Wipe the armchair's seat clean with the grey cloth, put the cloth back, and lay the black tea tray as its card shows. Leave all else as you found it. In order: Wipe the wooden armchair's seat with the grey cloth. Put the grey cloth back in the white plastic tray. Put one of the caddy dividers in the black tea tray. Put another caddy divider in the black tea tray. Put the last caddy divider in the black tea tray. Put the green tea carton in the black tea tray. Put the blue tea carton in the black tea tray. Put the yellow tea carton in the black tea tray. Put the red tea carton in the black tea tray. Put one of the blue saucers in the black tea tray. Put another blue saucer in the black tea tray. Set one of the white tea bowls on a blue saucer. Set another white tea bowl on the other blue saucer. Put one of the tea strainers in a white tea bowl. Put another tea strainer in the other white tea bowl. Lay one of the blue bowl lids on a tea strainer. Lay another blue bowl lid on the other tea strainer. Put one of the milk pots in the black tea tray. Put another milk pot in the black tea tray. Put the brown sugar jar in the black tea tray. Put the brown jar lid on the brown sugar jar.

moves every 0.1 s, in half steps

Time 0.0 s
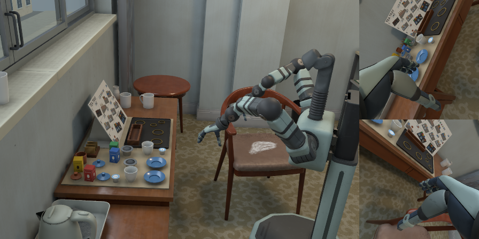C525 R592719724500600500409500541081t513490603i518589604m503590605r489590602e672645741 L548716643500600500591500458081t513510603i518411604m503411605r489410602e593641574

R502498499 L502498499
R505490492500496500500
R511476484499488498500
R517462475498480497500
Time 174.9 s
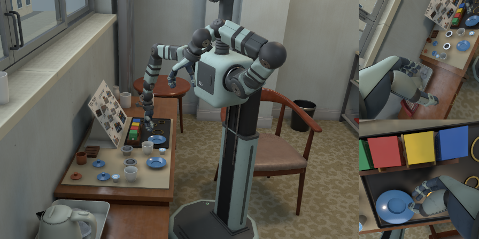C525 R469751742541553426471585544014t512526605i520552605m505553605r492534555e478635757 L510623587516598493591482463070t513502605i517419605m503419605r489419602e581581547

hold
hold
R498488478502496499500
R495478451503490501500
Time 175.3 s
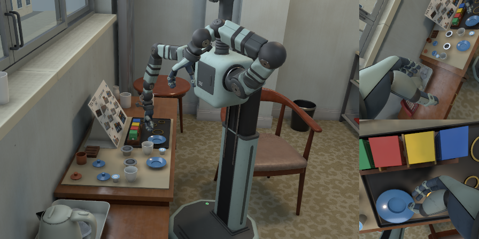C525 R469750741542553426471585545014t512526605i520552605m505553605r492534555e479635757 L509623587517598494591482463070t513502605i517419605m503419605r489419602e581581547

R491470423504480502500
R491466407504474502500e493484497
R488466394507468503500
R487472393508466505500
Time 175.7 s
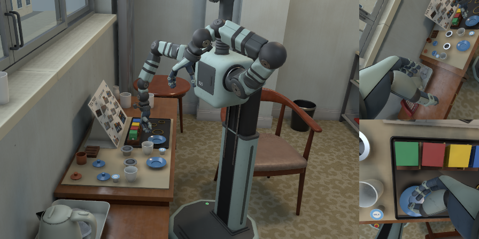C525 R467745725551556434463583542014t512526605i520552605m505553605r492534555e477631756 L510623587516598494591482463070t513502605i517419605m503419605r489419602e581581547

R486478391508464505500
R487484390506464506500
R489492389506464506500
R491500388506464506500
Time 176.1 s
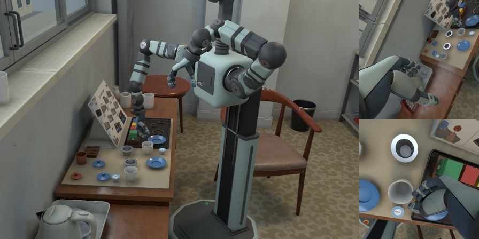C525 R464741700565562455449579534014t512526605i520552605m505553605r492534555e462627740 L509623587516598493591482463070t513502605i517419605m503419605r489419602e581581547

R492510389506464506500
R493522391504466507500
R495538402504470507500
R496552415503476505500
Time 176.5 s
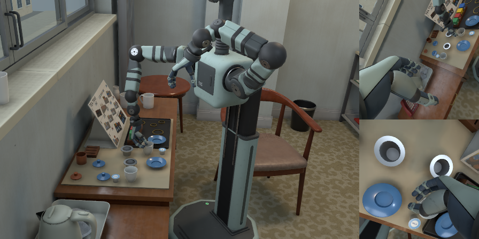C525 R463744681571565472439576524014t512526605i520552605m505553605r492534555e451631715 L510623587516598494591482463070t513502605i517419605m503419605r489419602e581581547

R500552443500484504500
R502546470
R500526493
R500510500
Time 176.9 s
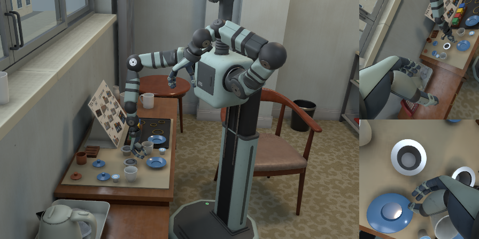C525 R464755670572567479436574518014t512526605i520552605m505553605r492534555e451639704 L510623587516598494591482463070t513502605i517419605m503419605r489419602e581581547

hold
hold
hold
hold
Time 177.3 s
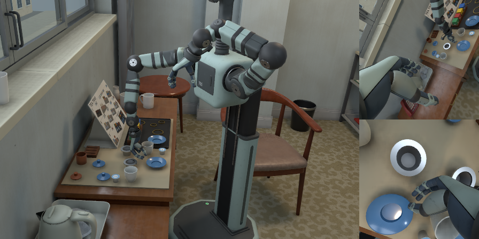C525 R463755670571567479436574518014t512526605i520552605m505553605r492534555e451639704 L510623587516598494591482463070t513502605i517419605m503419605r489419602e581581547

R499498503
hold
R499498503
hold
hold
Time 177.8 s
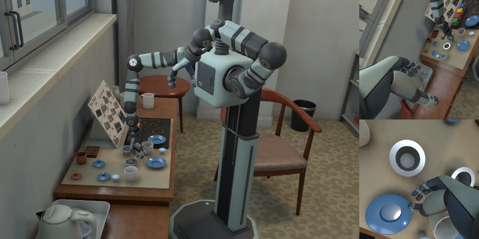C525 R463755671571567479436574518014t512526605i520552605m505553605r492534555e451639704 L510623587516598494591482463070t513502605i517419605m503419605r489419602e581581547

hold
R506512498
R511524495
R517524494
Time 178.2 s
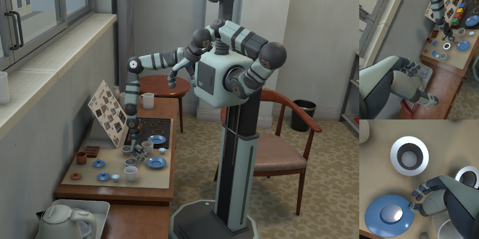C525 R464758670571567479436574518014t512526605i520552605m505553605r492534555e451641703 L510623587516598494591482463070t513502605i517419605m503419605r489419602e581581547

R522518493e505524497
R525512494500500500500
R524506497
R517502497
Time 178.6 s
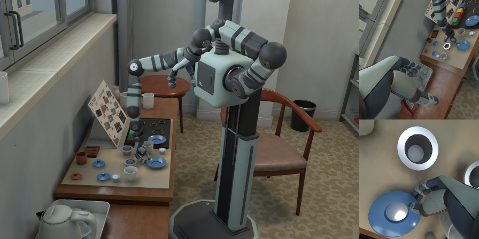C525 R469761669571567479436574519014t512526605i520552605m505552605r492534555e452645702 L510623587516598494591482463070t513502605i517419605m503419605r489419602e581581547

hold
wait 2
Rt500504500i500496500m500497500
Rt500506500i500495500m500495500
Ri500495500
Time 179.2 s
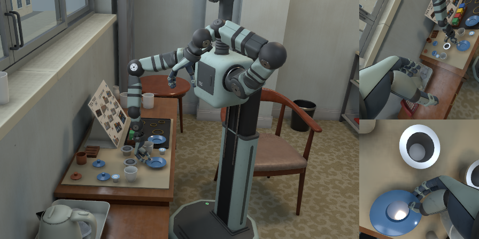C525 R469761669571567479436574519008t512529605i520550605m505550605r492534555e452645702 L510623587516598494591482463070t513502605i517419605m503419605r489419602e581581547

R500498500t500506500i500494500m500495500
Rt500505500i500494500m500495500
Rt500505500i499494500m500495500
Rt501508497i498496498m500497498
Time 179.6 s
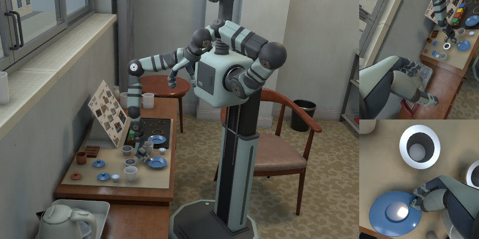C525 R469761668571567479436574519001t512532606i521545606m505545606r492534555e452645702 L510623587516598494591482463070t513502605i517419605m503419605r489419602e581581547

Rt502517492i497493496m499494495r500500498
Rt503524487i497490494m499491493
Rt503523489r500500497
R501488502500502500500t503522490i498488495m500489495
